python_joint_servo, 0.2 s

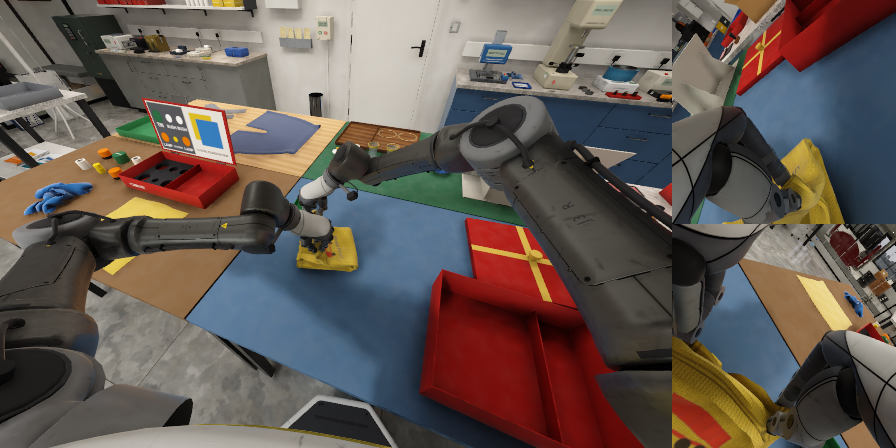R joints 99 17 -122 63 -5 33 84, 646 162 117, 15 4 -99, -26 97 0, 0, tips 17 39 135, 18 55 136, 7 48 68, -11 47 60. L joints 47 61 -61 135 53 -56 6, 517 120 116, 20 5 -98, -26 97 0, 0, tips 17 -39 135, 18 -56 136, 7 -48 68, -11 -46 60. Torso joints 745. Base. Head 9 46. Camera 136 14 625, 69 10 -72, 15 -99 0
right.servo_j([1.725, 0.295, -2.125, 1.107, -0.080, 0.584, 1.470])
right.gripper.move(0.000)
right.move_thumb(0.017, 0.039, 0.135)
right.move_index(0.018, 0.055, 0.136)
right.move_middle(0.007, 0.048, 0.068)
right.move_ring(-0.011, 0.047, 0.060)
left.servo_j([0.814, 1.056, -1.060, 2.360, 0.925, -0.974, 0.106])
left.gripper.move(0.000)
left.move_thumb(0.017, -0.039, 0.135)
left.move_index(0.018, -0.056, 0.136)
left.move_middle(0.007, -0.048, 0.068)
left.move_ring(-0.011, -0.046, 0.060)
torso.move(0.745)
base.move(0.000, 0.000, 0.000)
head.move(0.149, 0.799)

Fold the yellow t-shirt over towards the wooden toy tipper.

right.servo_j([1.725, 0.279, -2.126, 1.095, -0.076, 0.585, 1.477])
right.move_thumb(0.021, 0.072, 0.120)
right.move_index(0.024, 0.024, 0.119)
right.move_ring(-0.011, 0.046, 0.060)
left.servo_j([0.808, 1.077, -1.055, 2.364, 0.938, -0.961, 0.093])
left.move_thumb(0.021, -0.070, 0.121)
left.move_index(0.025, -0.024, 0.119)
head.move(0.148, 0.799)
